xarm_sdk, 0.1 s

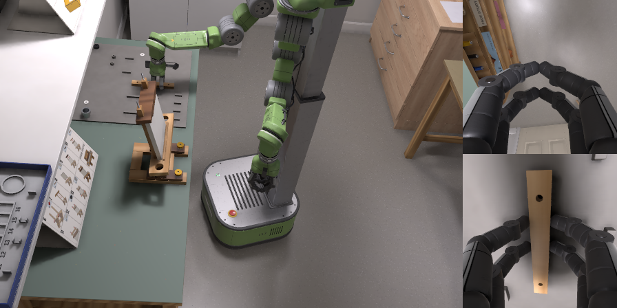R 430 -271 25, -3 -12 -99, 30 95 -12, 22, tips 19 -18 147, 18 20 147, -18 19 147, -18 -19 147. L 240 502 206, 0 0 -100, -88 47 0, 0, tips 19 6 146, 18 -7 146, -18 -7 146, -18 6 146. Base. Camera 787 1432 1579, -27 -60 -76, -95 30 10
right.set_servo_cartesian([429.9, -271.5, 25.1, -173.1, 0.3, 162.7])
right.set_gripper_position(146)
right.move_thumb(18.7, -18.0, 147.0)
right.move_index(18.4, 19.6, 146.7)
right.move_middle(-18.4, 19.1, 146.9)
right.move_ring(-18.4, -18.6, 147.2)
left.set_servo_cartesian([239.9, 502.1, 206.2, 179.9, -0.2, -118.0])
left.set_gripper_position(0)
left.move_thumb(18.8, 5.5, 145.8)
left.move_index(18.4, -7.4, 146.4)
left.move_middle(-18.4, -6.8, 145.9)
left.move_ring(-18.4, 6.2, 145.9)
base.move(0.0, 0.0, 0.0)

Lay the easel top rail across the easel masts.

right.set_servo_cartesian([428.9, -272.7, 22.7, -172.8, 0.2, 162.7])
right.set_gripper_position(40)
right.move_thumb(18.7, -9.0, 143.0)
right.move_index(18.4, 6.6, 141.7)
right.move_middle(-18.4, 6.1, 141.9)
right.move_ring(-18.4, -4.6, 141.2)
left.set_servo_cartesian([240.1, 501.7, 206.3, 179.9, -0.1, -118.0])
left.move_thumb(18.8, 2.8, 144.4)
left.move_index(18.4, -3.8, 144.5)
left.move_middle(-18.4, -3.6, 144.0)
left.move_ring(-18.4, 2.8, 144.4)
base.move(-0.2, 0.0, 0.0)
